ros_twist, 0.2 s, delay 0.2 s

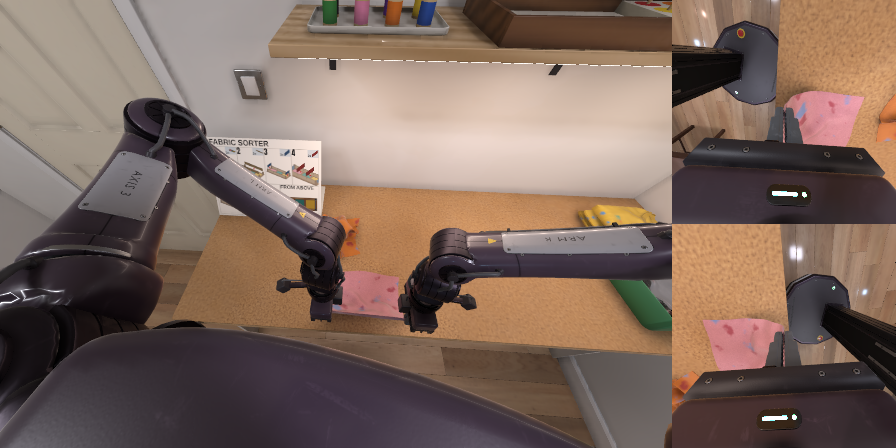R 312 -128 112, -10 -2 -99, -98 -18 10, 2. L 279 91 111, -10 -2 -99, 98 18 -10, 2. Base. Camera 126 18 731, 57 15 -81, 26 -97 0

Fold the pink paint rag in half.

right_twist: {linear: {x: 0.024, y: 0.007, z: -0.006}, angular: {x: -0.01, y: -0.02, z: 0.00}}
right_gripper: {position: 0.000}
left_twist: {linear: {x: 0.022, y: 0.004, z: -0.004}, angular: {x: 0.00, y: -0.02, z: 0.00}}
left_gripper: {position: 0.000}
cmd_vel: {linear: {x: 0.000, y: 0.000}, angular: {z: 0.00}}
